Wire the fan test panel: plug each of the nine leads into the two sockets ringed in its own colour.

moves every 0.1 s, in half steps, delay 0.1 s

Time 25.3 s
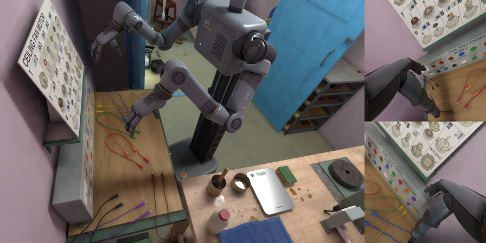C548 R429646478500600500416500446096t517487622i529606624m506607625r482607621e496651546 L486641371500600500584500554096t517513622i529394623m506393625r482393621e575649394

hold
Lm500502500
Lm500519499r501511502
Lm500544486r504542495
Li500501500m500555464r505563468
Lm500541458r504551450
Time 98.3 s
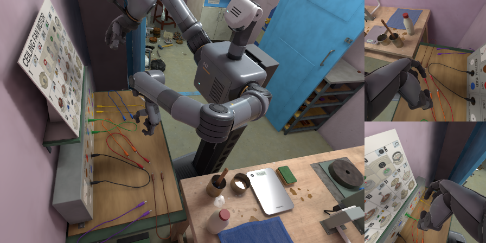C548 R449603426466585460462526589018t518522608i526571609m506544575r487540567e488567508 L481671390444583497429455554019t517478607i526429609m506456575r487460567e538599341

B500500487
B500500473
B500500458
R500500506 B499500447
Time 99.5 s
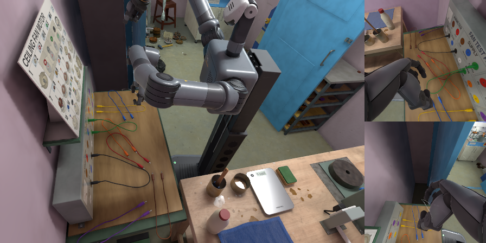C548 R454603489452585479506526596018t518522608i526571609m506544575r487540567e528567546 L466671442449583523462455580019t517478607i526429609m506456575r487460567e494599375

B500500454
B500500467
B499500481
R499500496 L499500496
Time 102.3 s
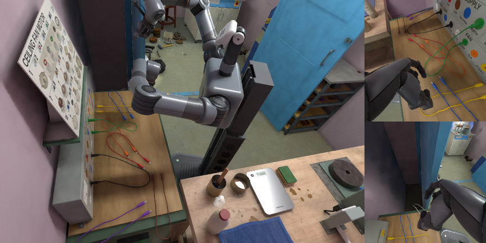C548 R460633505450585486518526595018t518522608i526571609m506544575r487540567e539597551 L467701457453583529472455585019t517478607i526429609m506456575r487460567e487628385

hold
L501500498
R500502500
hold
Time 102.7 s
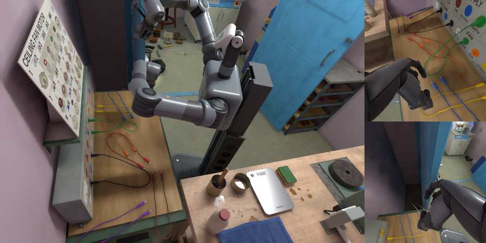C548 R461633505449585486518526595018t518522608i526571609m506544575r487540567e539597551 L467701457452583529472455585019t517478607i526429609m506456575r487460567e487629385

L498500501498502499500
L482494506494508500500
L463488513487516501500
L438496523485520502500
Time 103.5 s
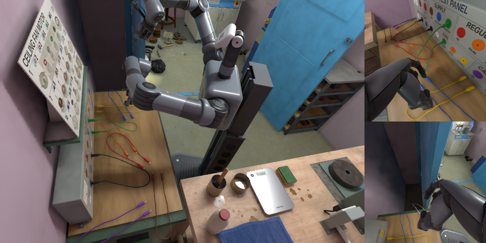C548 R460633505450585486518526595018t518522608i526571609m506544575r487540567e539597551 L447703464457586526489467594019t517478607i526429609m506456575r487460567e485631398

L415532531490514506500
L417538532490516506500
L418542530490516506500
L422548529490516506500
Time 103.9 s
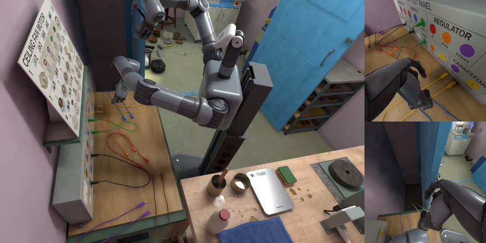C548 R460633505449585486518526595018t518522608i526571609m506544575r487540567e539597551 L429710471457588523500475597019t517478607i526429609m506456575r487460567e485639412

L431554527490518508500
L452554518490518508500
L472546511492514506500
L488528505495508505500
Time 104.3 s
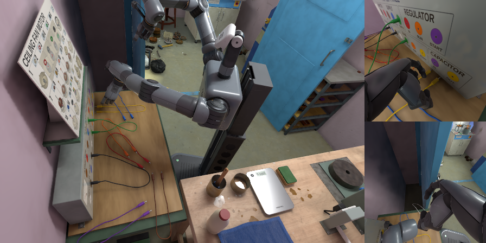C548 R460633505450585486518526595018t518522608i526571609m506544575r487540567e539597551 L416721475457588521512483598019t517478607i526429609m506456575r487460567e489649424

hold
hold
hold
L493520488502498501500t500498500i500503500
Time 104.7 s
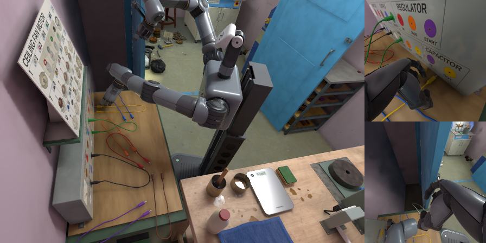C548 R460633505450585486518526595018t518522608i526571609m506544575r487540567e539597551 L415724476456588520515485598019t517478607i526429609m506456575r487460567e489650424

L486538476502496501500t500496500i500505500
L489542478500496500500t500496500
L494534490t500497500i500505500
L499524498500498500500t500498500i500505500
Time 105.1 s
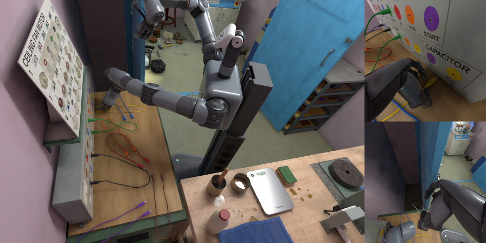C548 R460633505450585486518526595018t518522608i526571609m506544575r487540567e539597551 L413731472456587520513484598013t517474607i526434609m506456575r487460567e489655425

L501516498t500498500i500505500
L502510501t500497500i500505500
L502510501t500497500i500505500
Lt500497500i500505500
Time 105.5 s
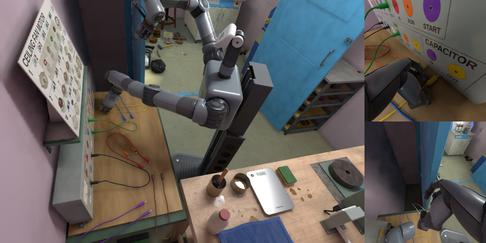C548 R461633505449585486518526595018t518522608i526571609m506544575r487540567e539597551 L413733472455587519512485598006t517471607i525441609m506456575r487460567e490656426

Lt500497500i500505500
Lt500497500i500505500
Lt500496500i500505500
Lt500500499i500501500
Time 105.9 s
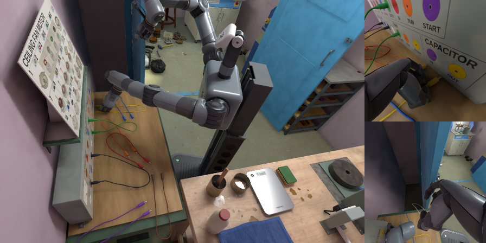C548 R461633505449585486518526595018t518522608i526571609m506544575r487540567e539597551 L413733471456588519512485598000t517468608i525446609m506456575r487460567e490656426

Lt501496498i500504497m500500499r500499499
L499506502t501496499m500500497r500499498
L499502502t500496499r500500497
L501494502t500496499i499504499m500500497r500500497
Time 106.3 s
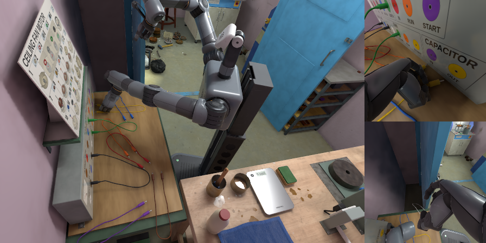C548 R461633505449585486518526595018t518522608i526571609m506544575r487540567e539597551 L413733471456588519512485598000t518466607i524449608m506456573r487459565e490656426

L501484502t501495498i500504498m500500497r500500497
L499472502t501494498i500504498m500500497
L500468500i500504499m500500497r500499498
L501480498t501496499i500504499r500499498
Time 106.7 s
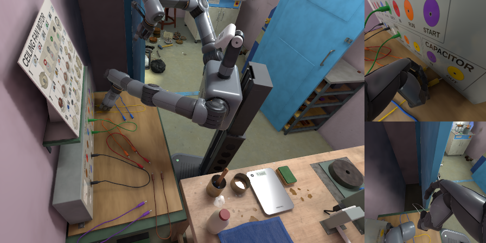C548 R460633505450585486518526595018t518522608i526571609m506544575r487540567e539597551 L413729472456587520512484598000t518463606i524451607m506456569r487459562e489653424

L500492500t501494498i500505497m500500498r500499498
L500500500t501493498r500499498
Lt501492497i500505496m500499498
Li499506496r500500498
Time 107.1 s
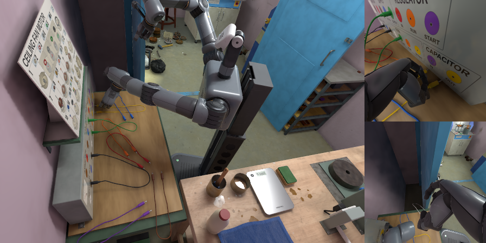C548 R460633505450585486518526595018t518522608i526571609m506544575r487540567e539597551 L413727472455587520512484598000t517462606i524452607m506456567r487458559e489652423

Lt501496499i500503499m500500497r500499498
Lt501500500i500499500m500500497r500499498
L503494505502498499500t500504501i500495501m500501500r500500501
L506490510505494497500t500510502i501486501m500500506r500501505
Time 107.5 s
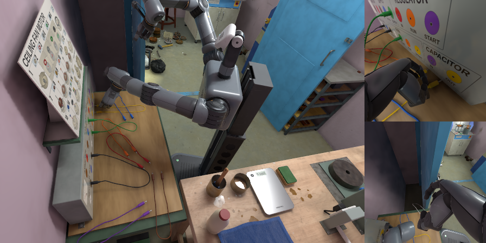C548 R460633505450585486518526595018t518522608i526571609m506544575r487540567e539597551 L413727472456587520511483598000t517463607i524450608m506456564r486457557e489652423

L507488514505492497500t500514500i502481501m500501509r500503507
L507488514504494499500t500513500i501484500m500499507r500502507
L507488514506494500500i501491500m500500506r500501505
L507488512507492498500t500503500i500497500m500500503
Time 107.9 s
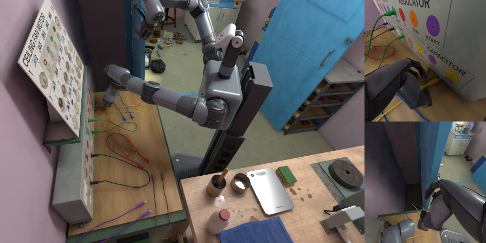C548 R460633505450585486518526595018t518522608i526571609m506544575r487540567e539597551 L415724475456587521506479598017t517477607i526430609m506456573r487460566e489651425

L504492507
hold
hold
L491520487500502500500t501498500i500502500
